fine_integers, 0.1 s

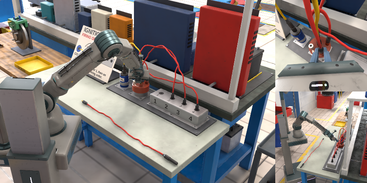R 518 -408 132, 70 -9 -70, -10 -99 3, 16. Base. Camera -1117 -479 983, 87 5 -49, 6 -100 1
51829,-40849,13190,28412,-1224,11814,1632,0,0,0

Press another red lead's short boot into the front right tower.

51827,-40859,11767,28476,-1242,11758,36,4,0,-3
